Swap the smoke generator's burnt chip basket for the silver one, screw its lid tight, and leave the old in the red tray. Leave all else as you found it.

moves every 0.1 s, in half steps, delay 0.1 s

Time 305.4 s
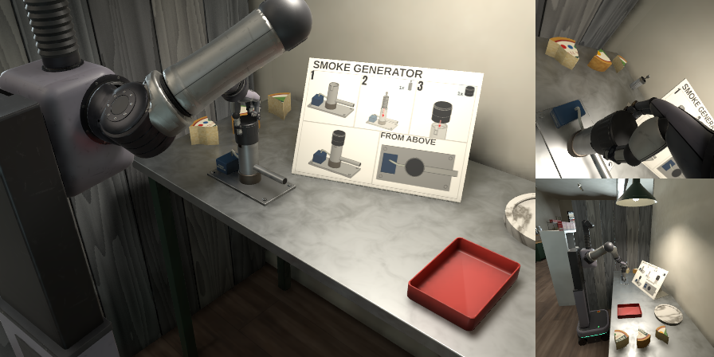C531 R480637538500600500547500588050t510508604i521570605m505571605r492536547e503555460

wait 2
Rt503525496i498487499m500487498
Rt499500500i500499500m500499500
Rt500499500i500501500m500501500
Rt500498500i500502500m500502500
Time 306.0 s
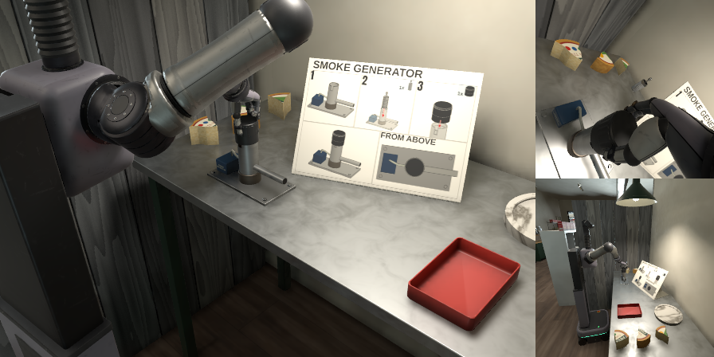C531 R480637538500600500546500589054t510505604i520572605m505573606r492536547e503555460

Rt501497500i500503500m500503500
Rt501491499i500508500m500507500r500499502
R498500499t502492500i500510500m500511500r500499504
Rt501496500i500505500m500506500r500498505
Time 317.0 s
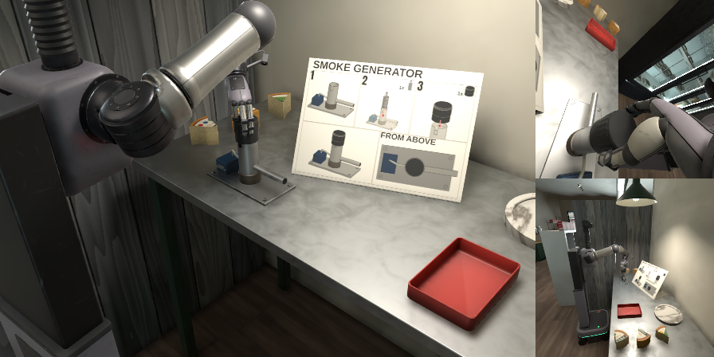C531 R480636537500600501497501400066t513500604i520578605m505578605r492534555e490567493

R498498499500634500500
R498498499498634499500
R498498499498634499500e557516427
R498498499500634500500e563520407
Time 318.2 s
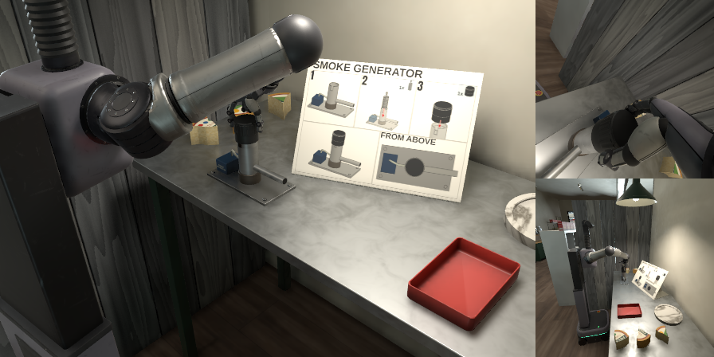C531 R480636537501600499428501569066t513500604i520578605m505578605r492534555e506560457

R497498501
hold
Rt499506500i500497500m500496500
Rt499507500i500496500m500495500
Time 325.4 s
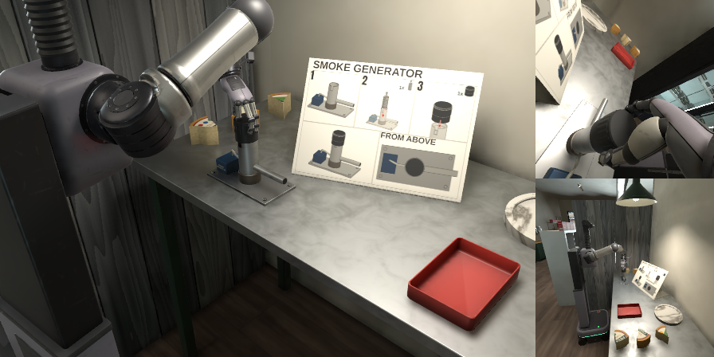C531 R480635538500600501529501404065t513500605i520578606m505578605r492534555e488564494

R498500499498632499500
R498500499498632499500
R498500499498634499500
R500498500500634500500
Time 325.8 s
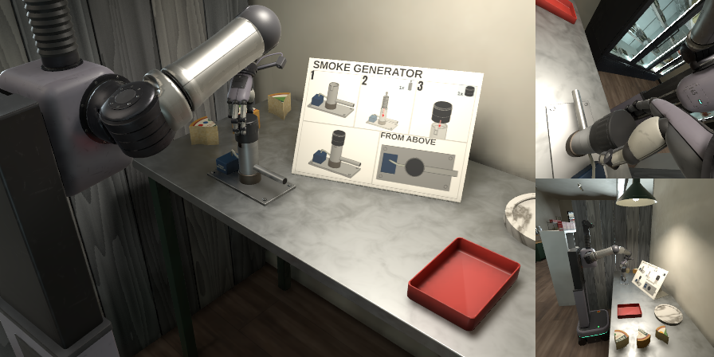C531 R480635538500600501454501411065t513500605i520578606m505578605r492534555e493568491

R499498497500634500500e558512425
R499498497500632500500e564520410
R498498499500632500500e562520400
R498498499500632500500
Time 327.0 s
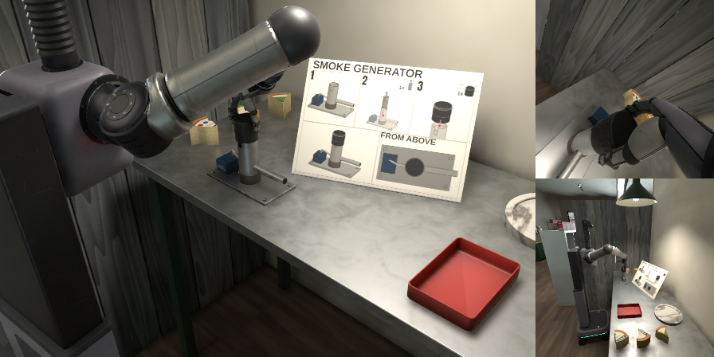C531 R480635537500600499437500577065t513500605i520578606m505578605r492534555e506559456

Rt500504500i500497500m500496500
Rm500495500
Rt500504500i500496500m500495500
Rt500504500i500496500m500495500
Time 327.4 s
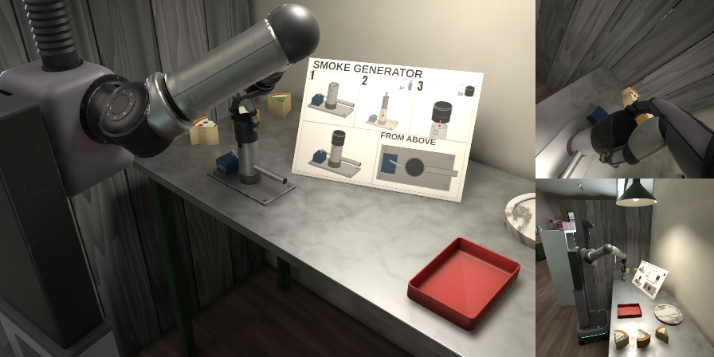C531 R480636537500600500438500578057t513504605i520575606m505573605r492534555e506559456

Rt500504500m500495500
R498498499t500501500i500496500m500500499
Rt500499500i500496500m500501500
Rt500507500i499498500m500496500
Rt501526497i499489499m500486498r500501499
Rt503542489i498480497m499479495r500500497
R497498501500496500500t504545485i498476496m499476493
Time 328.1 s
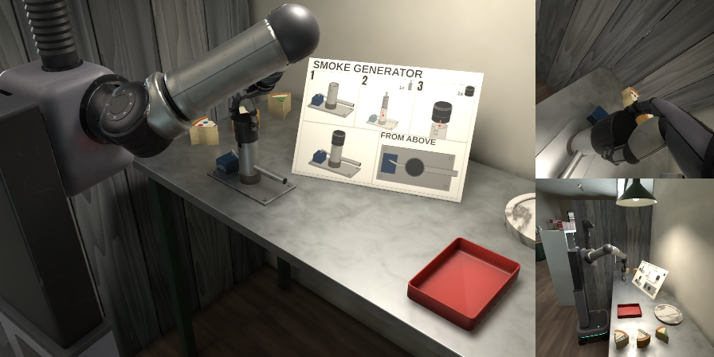C531 R480636537500600500437500578051t512508605i520572605m505572605r492534554e506559455

R497498501500474500500t505546484i498475495m500475492r500500498
R497498501500448500500i498474495m500475492r500500498
R497498501500414500500r500500498
R496498500500390500500r500500498
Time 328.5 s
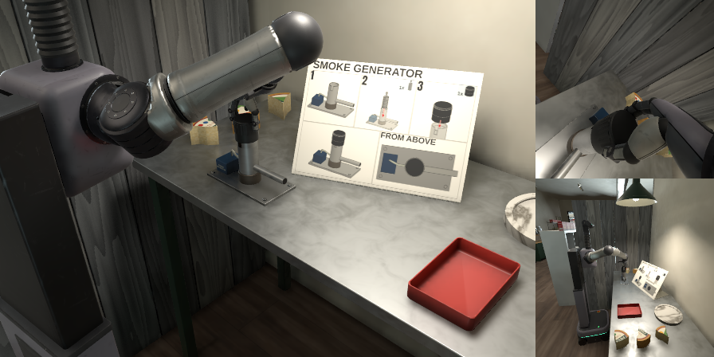C531 R480635537500600499420501560050t513508605i520571605m504571605r492534551e508564458

R496498500500374500500
R496498500500368500500t503545483r500500498
R496498500500366500500
R496498500500366500500
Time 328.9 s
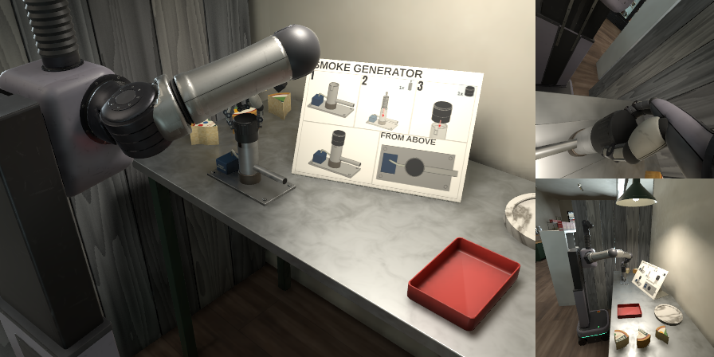C531 R480635537501600500400501490050t513508605i520571605m504571605r492534549e506571472

R496498498500366500500r500501499
R496498498500366500500
R496498498498366499500
R496498498498366499500
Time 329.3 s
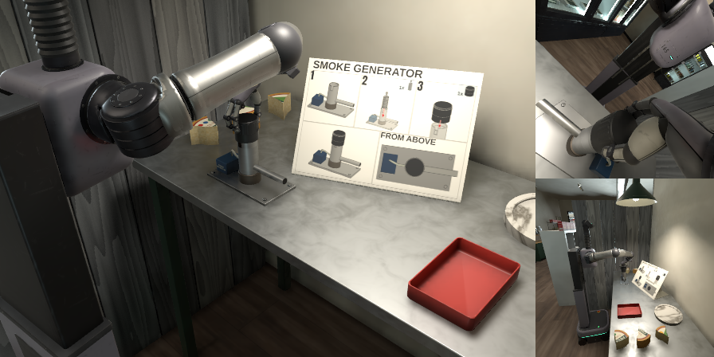C531 R480635538500600501436501423050t513508605i520571605m504571605r492535548e498573486

R496498500499366497500i498475495r499501499e452472547
R496498500501366498500e448446536
R496498498501366498500
R496498498501366498500
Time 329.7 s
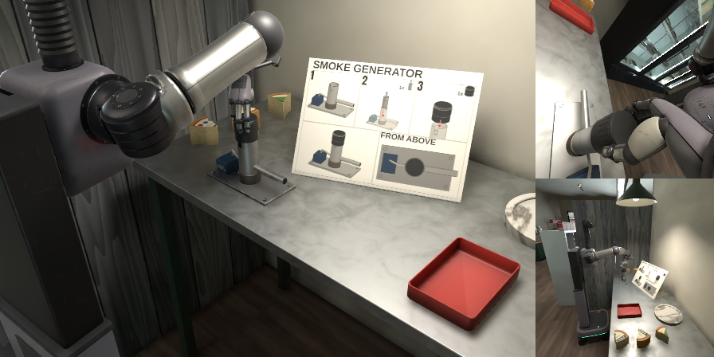C531 R480635538499600501508501400050t514508604i520571605m504571605r491536547e490567493

R496498498499366497500
R498498499501366498500
R498498499501366498500
R498498499500364500500t501546484
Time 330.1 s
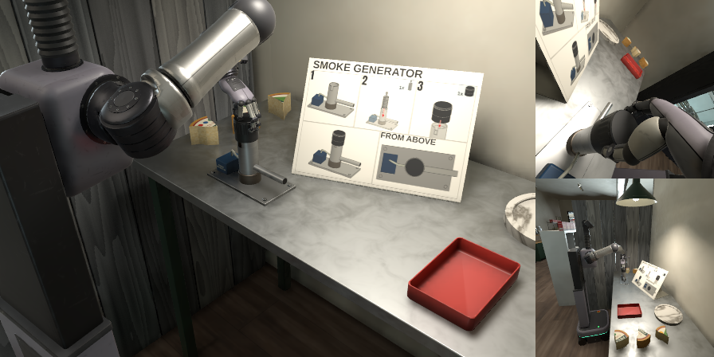C531 R480635538499600500575501434050t514508604i520571605m504571605r491536547e489561491

R498496499500366500500
R498496499500366500500
R497496497500366500500
R497496497500366500500
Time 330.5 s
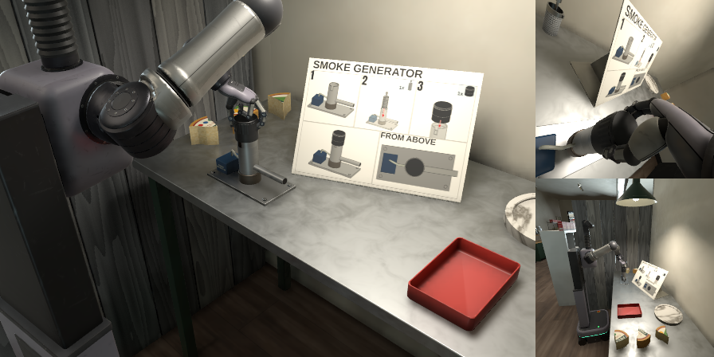C531 R480635538499600500600501506050t511508604i520571605m504571605r491536547e494555481

R497494497500366500500
R497494497502370501500
R497494497502384501500
R499494497502404501500
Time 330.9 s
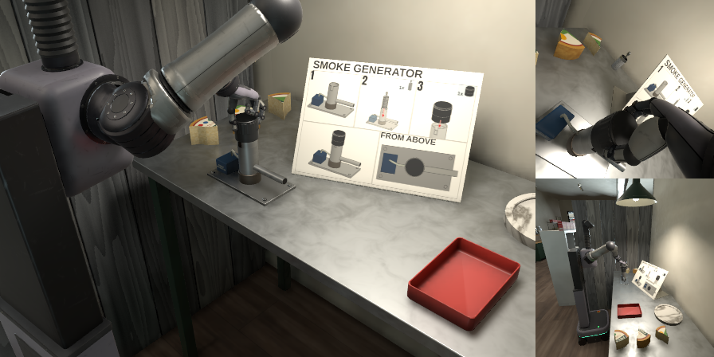C531 R480635538500600499569501573050t511508604i521571605m504571605r491536547e502555465

R498496499500438500500
hold
R497498501500490500500
Rt506546484
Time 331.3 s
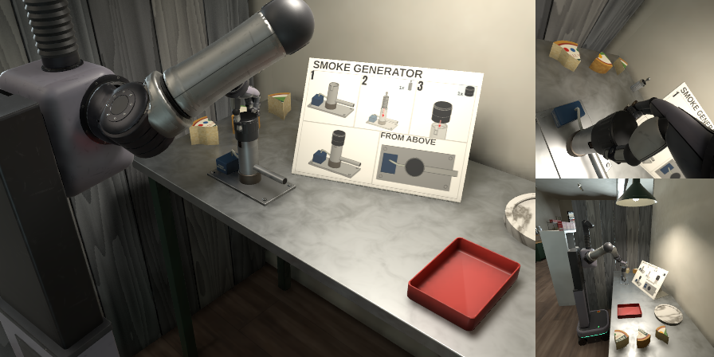C531 R480634537500600500546500589050t510508604i521571605m504571605r491536547e504556459

hold
R498498499
R498486499
R498464499
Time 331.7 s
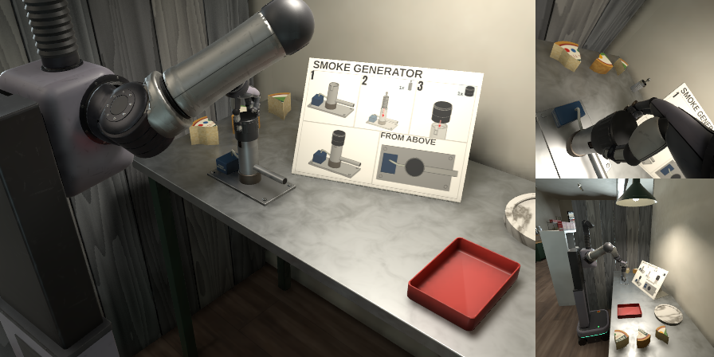C531 R480634537500600500546500589050t511508604i521571605m504571605r491536547e504556458

R498440499
R498424499
R515428491500504500500
R542450479500514500500
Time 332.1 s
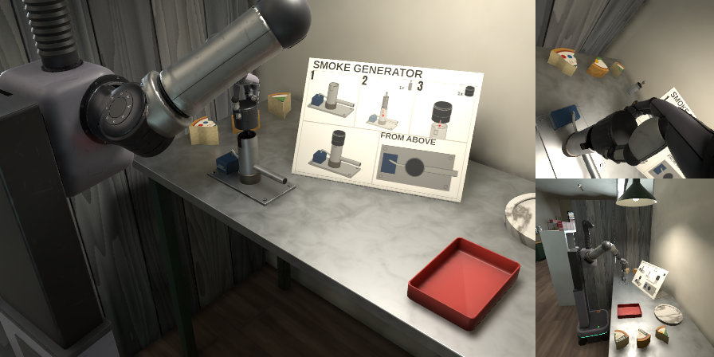C531 R481623537500600500547500588050t511508604i521571605m504571605r491536547e502551453

R575478462500524500500e514516436
R600500449500532500500e519532430
R616512443500536500500e519540425
R619520440500538500500e515544428
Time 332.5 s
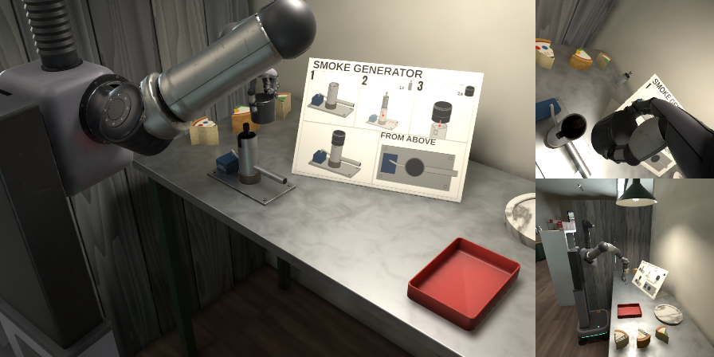C531 R496621530499600500560500580050t511508604i521571605m504571605r491536547e505555442

R619528440500540500500e513546434
R616540443498542499500e512544446
R603562448498542499500
R583586459498536499500
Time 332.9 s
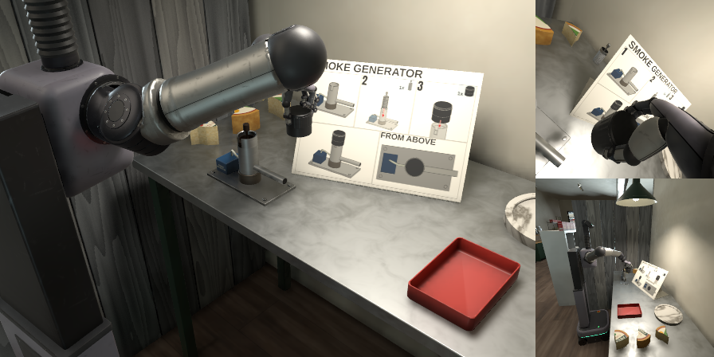C531 R516628520499600500577501563050t511508604i521571605m504571605r491536547e507562433

R558608470499530497500
R531626483501522498500
R512630492501518498500
R501624498500516500500e519544552
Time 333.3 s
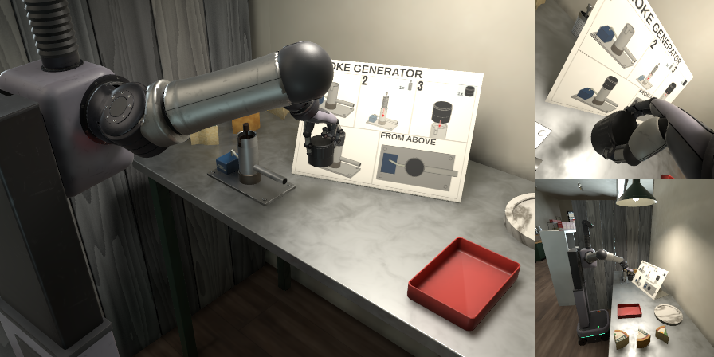C531 R524648516499600500586500551050t511508604i521571605m504571605r491536547e510568437

R498604499500512500500t506546484i497475495e515544552
R497578501500508500500
R496554500
R496540500
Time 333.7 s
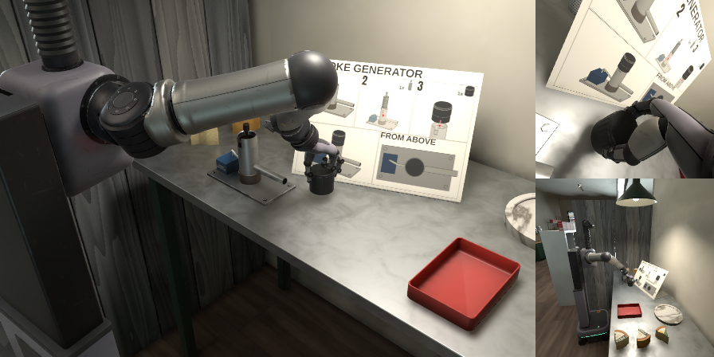C531 R524663516499600500589501546050t513508605i520571605m504571605r491536547e512574445

R496528498
R498516499
hold
hold
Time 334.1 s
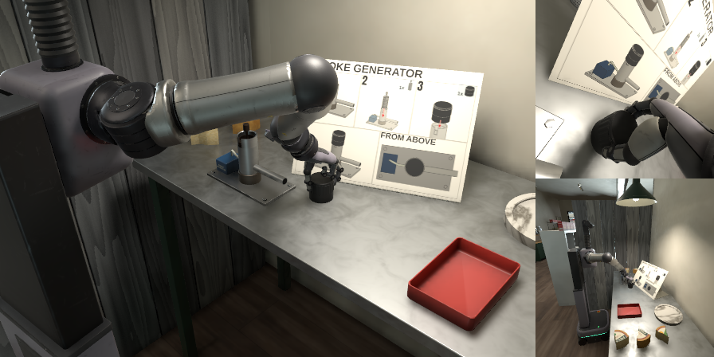C531 R524667516499600500589501546050t513508605i519571605m504571605r491536547e512576446

hold
Rt503536491i498481497m501481495
Rt501513499i499493500m501493499
Rt500499500i500501500m500501500
Rt500498500i500502500m499502500
Rt500498500i500504500m499503500
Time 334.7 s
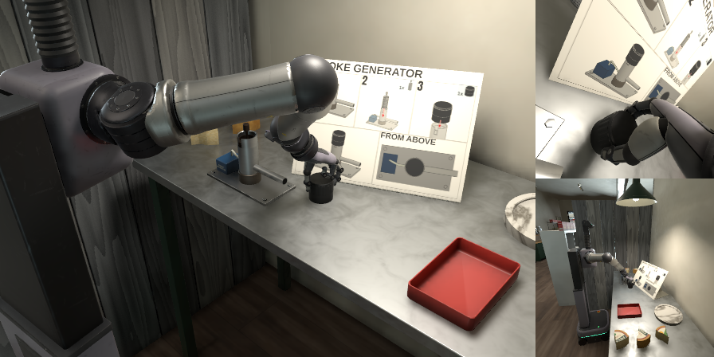C531 R524667516499600500589501546055t513505605i519573605m504572605r491536547e512576446

Rt500497499i500504500m500504500
Rt500489499i500511500m501511500r500499504
Rt500491499
Rt500495500i500504500m501504500r501499505
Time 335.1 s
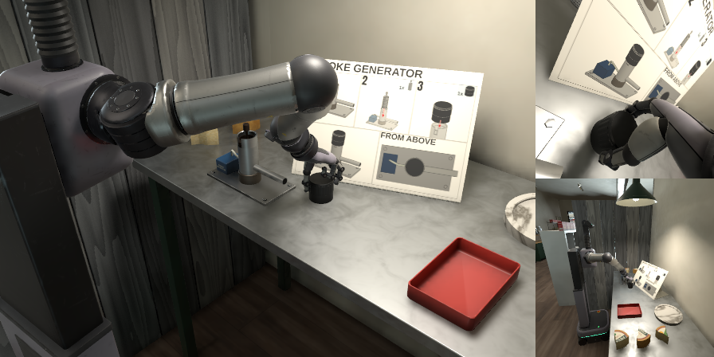C531 R524667516499600500589501546073t513496604i519583606m504582605r491535550e512576446

Rt500500501i500498500m501499500r501499505
Rt500502501
hold
Rr500500501
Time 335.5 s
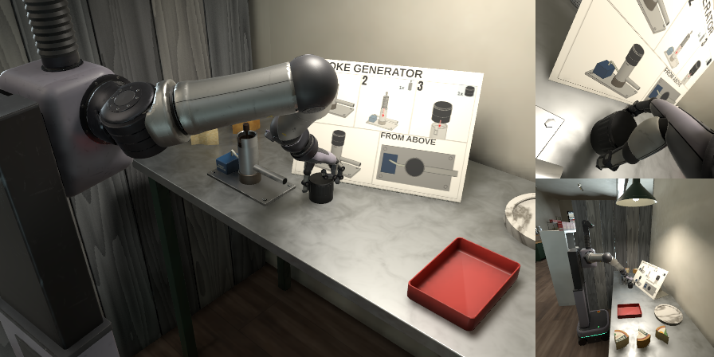C531 R524667516499600500589501546071t513497605i519581606m505581605r492534555e512576446

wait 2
R497476501
R497452501t500504500i501497500m500496500
R495424502502500501500t500511500i501489500m500488500
R490406504506498502500t500511500i500489500m500488500
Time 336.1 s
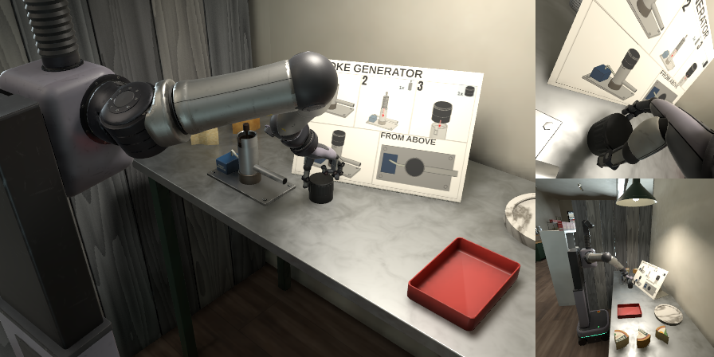C531 R524661516499600500589501546062t513502605i520577606m505576605r492534555e511573444

R477392508515494506500t500510500i500490500m500488500e487476434
R467384512521488511500t500510500i500489500m500495500e485486424
R459380515525486513500t500509500i500496500m500495500e484496421
R454380517526484515500t500503500i500495500m500495500
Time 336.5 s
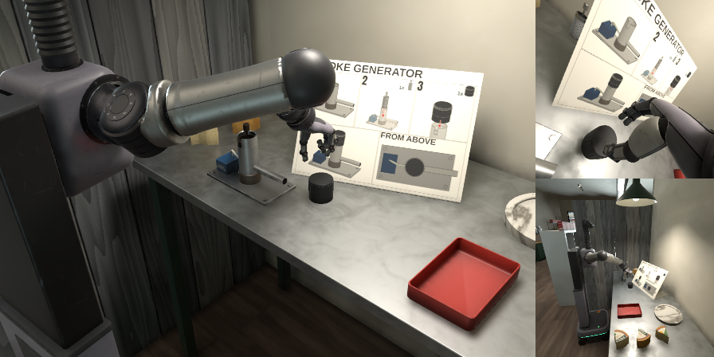C531 R519642518494599510587500550038t513514605i520564606m505566605r492534555e509569432

R442392523527482518500t500503500m500496500
R428408530531482520500t500508498i499493499m500495499
R417438536530482521500t500502500i500499500m500499500
R409464540528482521500
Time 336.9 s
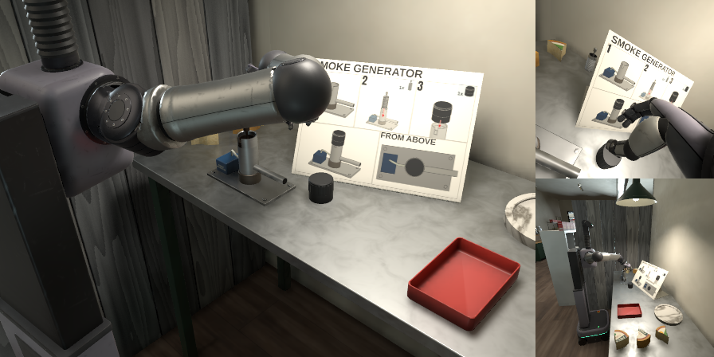C531 R508626523481595526581500559027t513520604i520559605m505560605r492534555e507570424

R407490541526484520500
R404508542524484519500i500501500m500501500
R409518540521486518500
R419522537519486517500
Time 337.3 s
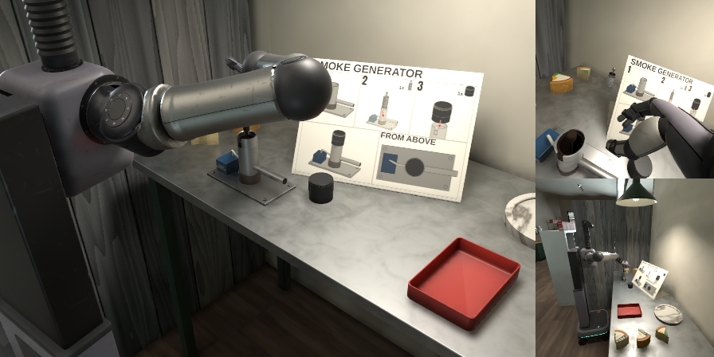C531 R492625530468588536575500566031t513517605i520561606m505561605r492534555e508569428

R437526530514490513500
R455528524
R471532518505498504500
R478534515
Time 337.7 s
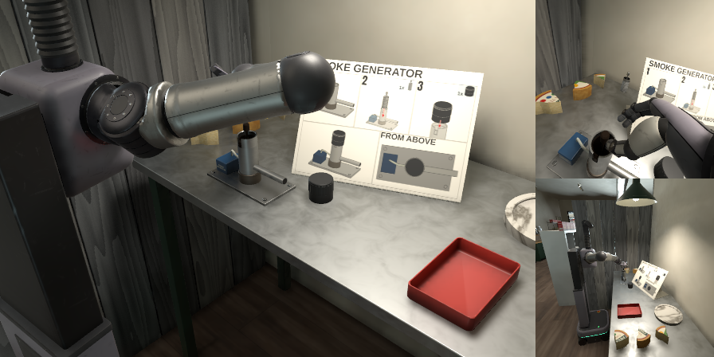C531 R483630534462583540572500569032t513517605i520562606m505562605r492534555e510570434

R483536514
R486534513
R490524509
hold
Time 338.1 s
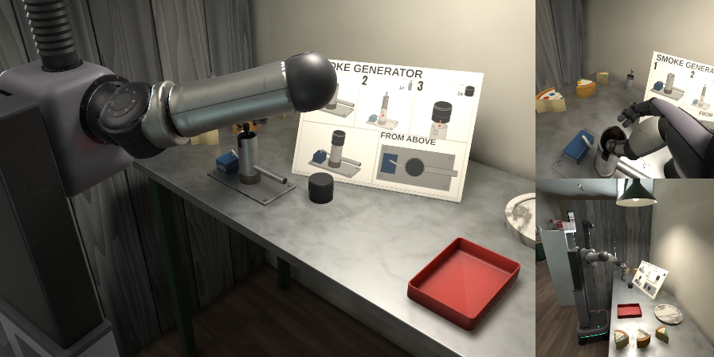C531 R481636537461583540572500569032t513517605i520562606m505562605r492534555e511572439

hold
hold
Rt500505500i500495500m500496500
Rt500506500i500494500m500495500
Rt500506500i500494500m500495500
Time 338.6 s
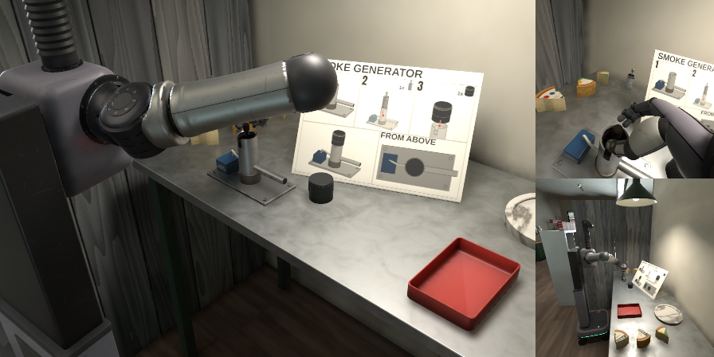C531 R481636537462583540572500569027t513520605i520559606m505560605r492534555e511573440

Rt500506500i500494500m500495500
Rt500505500i500494500m500495500
Rt500505500i500494500m500495500
Rt500506500i500494500m500495500
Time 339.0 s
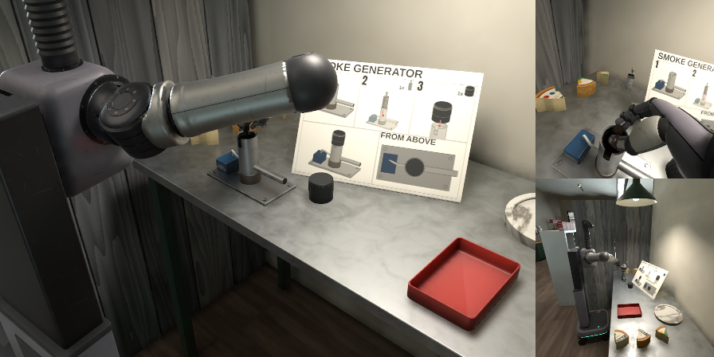C531 R481636537462583540572500569014t513526605i520552606m505553605r492534555e511573440

Rt500501499i500499499m500495500
Rm500497500
Rt500508498i499494499m500498499
Rt501513497i499492499m500498498r500500498
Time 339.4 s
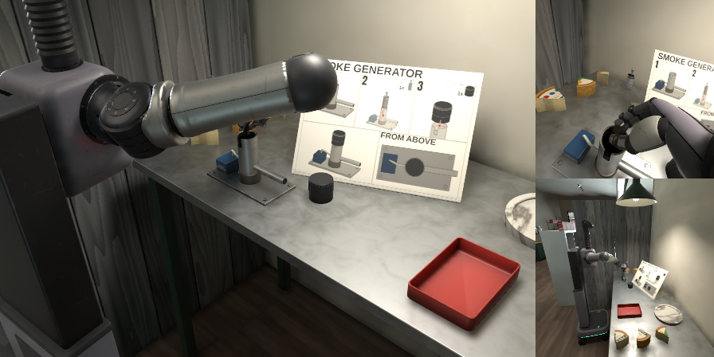C531 R481636537462583540572500569012t513526605i520551605m505550606r492534555e511573440

R497500501
Rt501511497m500496498r500500497
Rt501510497i498493497
Rr500500498
hold
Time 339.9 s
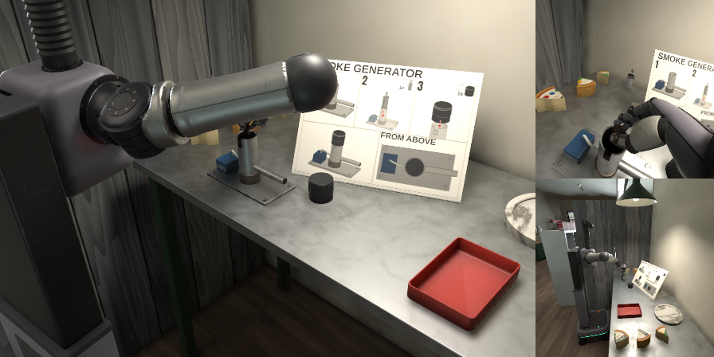C531 R481636537462583540572500569009t513528605i520550606m506550605r492534551e511573440

Rr500500498
hold
Rr500500498
R497492501
R499478502e497492492
R499464502r500501499e497488488
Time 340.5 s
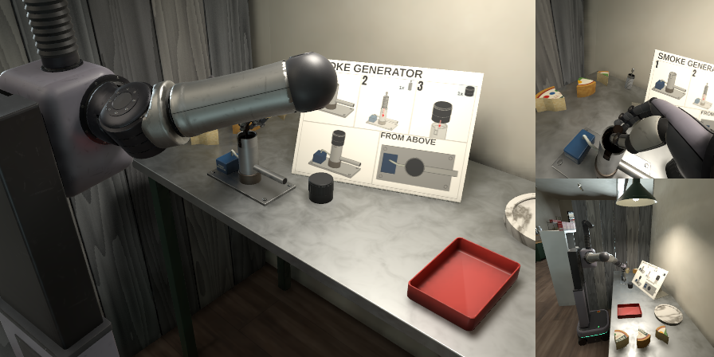C531 R481635537461583540572500569009t513528605i520550606m506550605r492534549e511572439

R497454501
R498446499
R498436499t502511497i499492498r499501499
R497424501t502512496m499495498
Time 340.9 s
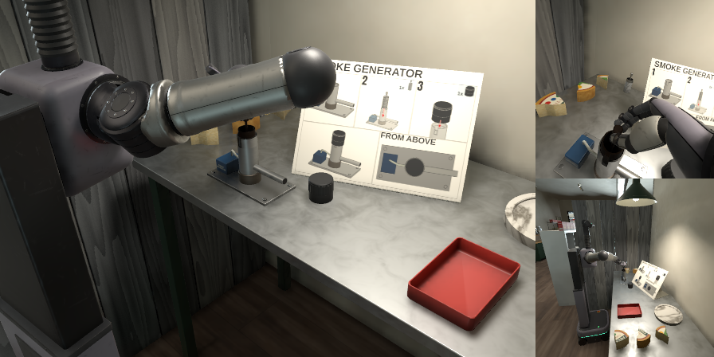C531 R481627537462583540572500569009t513528605i521550606m506550605r492535548e510568437

R497414501t502514496i498491497m499494498
R497410501r500501499
R498408499e483470478
R507418490500504500500m500495498e485482470
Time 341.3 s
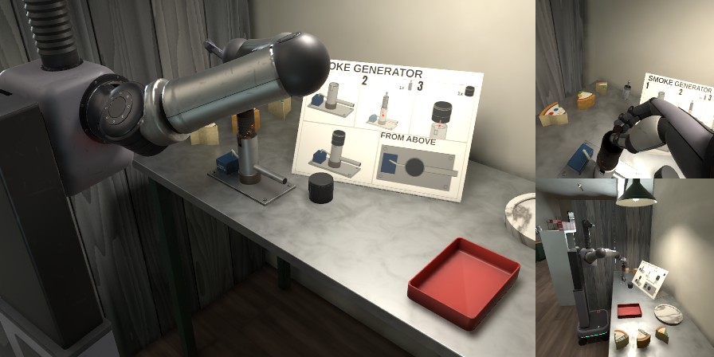C531 R481613537462583540573500569009t513528605i520550606m505550605r491536547e507562433

R522434474500512500500e488502456
R546460452500522500500e492530438
R568488431500530500500
R582508415498538499500
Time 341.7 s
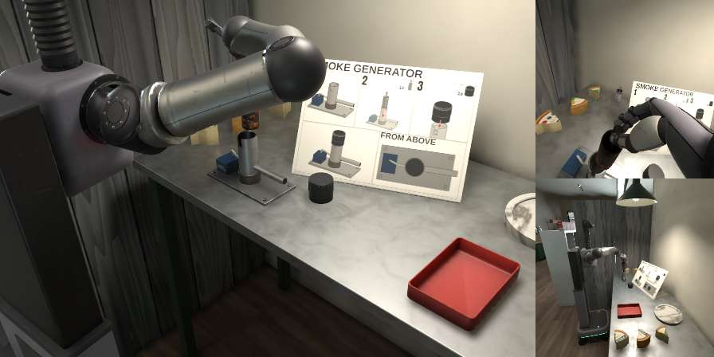C531 R488604530466583544579500561009t513528605i520550606m505550605r491536547e505566424

R589520410498542499500
R589522408498544499500
R591522408500544500500
R591524408498544499500
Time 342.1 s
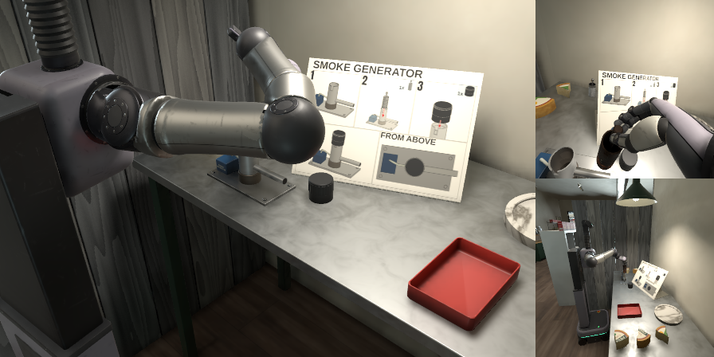C531 R504608515478583551592500540009t513528605i520550606m505550605r491536547e502584409

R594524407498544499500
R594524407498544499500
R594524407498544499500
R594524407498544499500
